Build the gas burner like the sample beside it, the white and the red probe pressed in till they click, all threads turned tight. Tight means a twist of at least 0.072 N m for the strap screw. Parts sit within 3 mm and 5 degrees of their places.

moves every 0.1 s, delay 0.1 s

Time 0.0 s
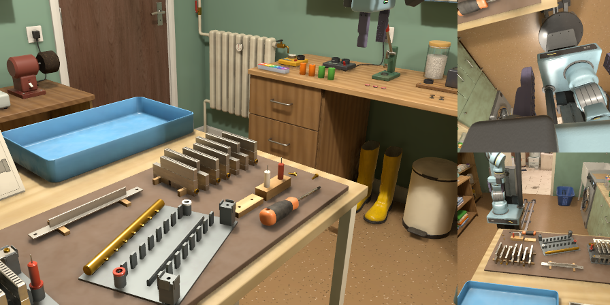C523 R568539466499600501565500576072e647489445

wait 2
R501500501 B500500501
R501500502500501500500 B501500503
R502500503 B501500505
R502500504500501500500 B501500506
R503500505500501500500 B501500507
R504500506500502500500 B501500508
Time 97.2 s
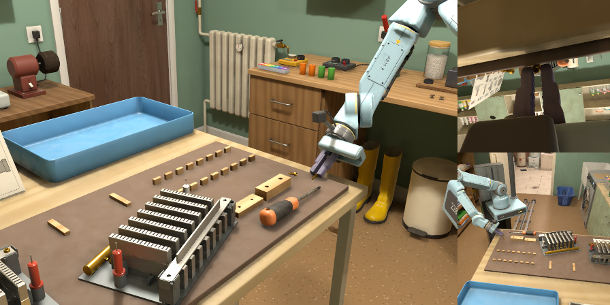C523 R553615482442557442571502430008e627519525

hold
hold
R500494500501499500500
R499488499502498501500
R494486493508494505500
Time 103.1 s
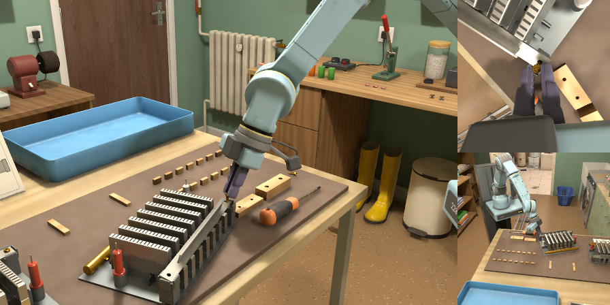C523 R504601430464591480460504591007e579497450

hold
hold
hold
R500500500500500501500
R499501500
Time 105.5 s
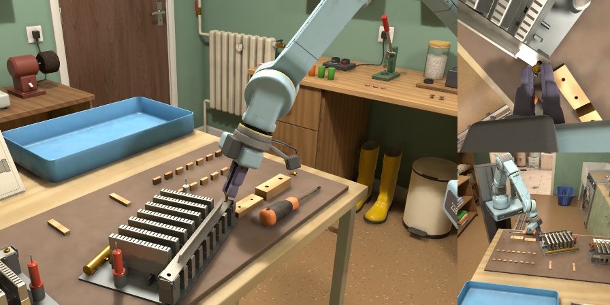C523 R504600430463591481460502591007e579496450

R500503499501500500500
R500504500
R500505500
R500507500
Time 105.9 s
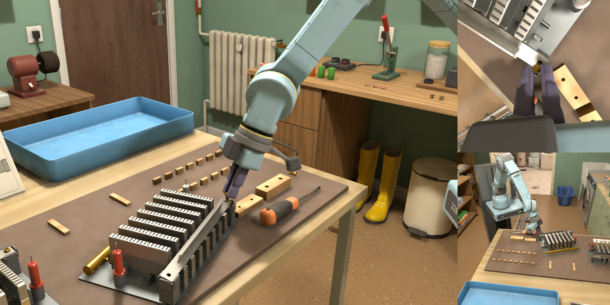C523 R504601430463591482460501591007e579496448

R500509500
hold
hold
R500504500
R500499500
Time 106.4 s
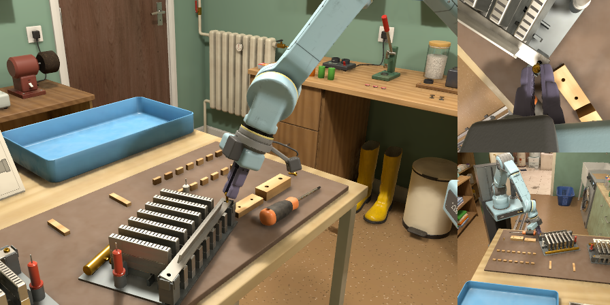C523 R504601430462591482460501591007e579496449

R500498500
hold
hold
hold
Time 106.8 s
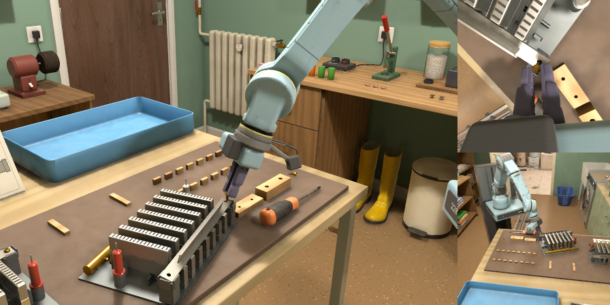C523 R504600430463591482460501591007e579496448

R499500500499500501500
R498500501498500501500
R498500502498500501500
R498501501
R499503500
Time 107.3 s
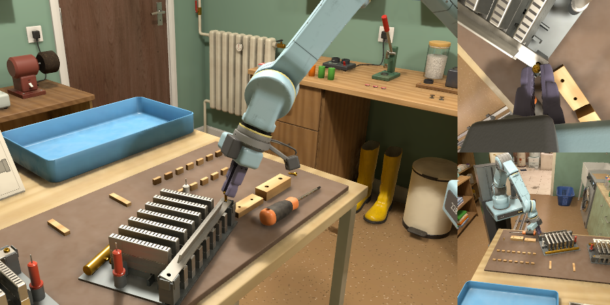C523 R503600430462590480459503591007e579497451

R500505500
hold
hold
hold
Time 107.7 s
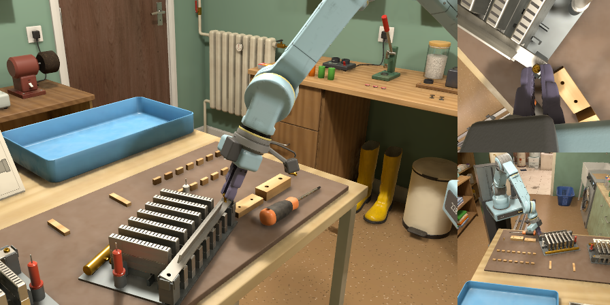C523 R503602430462590480459503591007e578497451

R501500499
R502500499
R503501499
R503501499
hold
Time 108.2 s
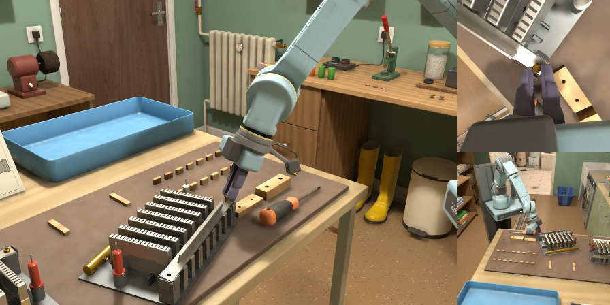C523 R504602430462590480459503591007e579497451

hold
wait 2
R500501500500500501500
R499502500
R499504500
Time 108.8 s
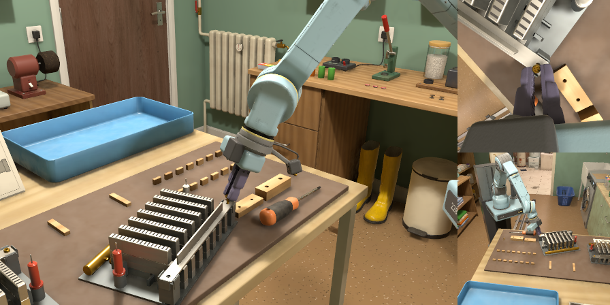C523 R504602430461590480459503591007e579497451

R500503500
hold
hold
hold
